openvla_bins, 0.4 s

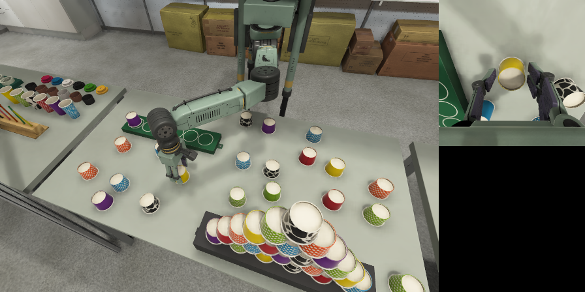R -142 92 767, 6 62 78, -34 75 -56, 62. Base. Camera 1517, -7 -62 -78

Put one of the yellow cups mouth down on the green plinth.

128 132 133 128 128 128 131 128 128 128
